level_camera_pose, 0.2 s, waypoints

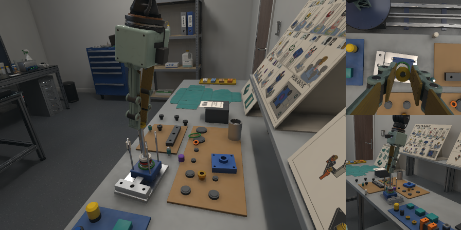R -111 235 508, -19 98 7, 37 1 93, 31. Camera 1248, -2 42 91, 100 5 0
R472559377481598507537501593031

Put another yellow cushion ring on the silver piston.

R472560377481598507537500593022
